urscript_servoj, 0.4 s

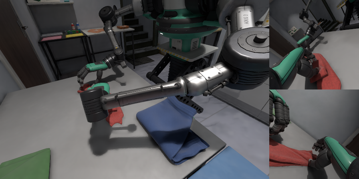R joints 84 36 -117 112 -14 -73 114, 533 -52 176, 57 6 -82, 81 8 57, 39, tips 15 20 124, 21 74 125, 4 74 125, -13 75 122, -27 77 110. L joints 63 44 -71 73 132 -72 -95, 483 117 169, -9 -39 -92, 21 89 -40, 24, tips 15 -28 124, 21 -67 126, 4 -67 125, -13 -68 122, -27 -69 110. Torso joints 245. Base. Camera 540 515 487, -34 -75 -57, -89 45 -5
servoj([1.4631, 0.6227, -2.0478, 1.9525, -0.2419, -1.2662, 1.9854]) # right
rq_move(151) # right
set_thumb([0.015, 0.020, 0.124]) # right
set_index([0.021, 0.074, 0.125]) # right
set_middle([0.004, 0.074, 0.125]) # right
set_ring([-0.013, 0.075, 0.122]) # right
set_little([-0.027, 0.077, 0.110]) # right
servoj([1.1010, 0.7690, -1.2435, 1.2720, 2.3004, -1.2487, -1.6508]) # left
rq_move(191) # left
set_thumb([0.015, -0.028, 0.124]) # left
set_index([0.021, -0.067, 0.126]) # left
set_middle([0.004, -0.067, 0.125]) # left
set_ring([-0.013, -0.068, 0.122]) # left
set_little([-0.027, -0.069, 0.110]) # left
set_torso([0.245])
set_base([0.000, 0.000, 0.0000])

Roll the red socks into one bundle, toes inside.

servoj([1.4571, 0.6185, -2.0521, 1.9447, -0.2457, -1.2642, 1.9886]) # right
rq_move(117) # right
set_thumb([0.015, 0.007, 0.125]) # right
set_middle([0.004, 0.075, 0.125]) # right
servoj([1.1018, 0.8073, -1.2322, 1.2553, 2.2836, -1.2847, -1.6610]) # left
rq_move(170) # left
set_thumb([0.015, -0.020, 0.125]) # left
set_middle([0.004, -0.067, 0.126]) # left
set_base([0.000, 0.000, -0.0001])
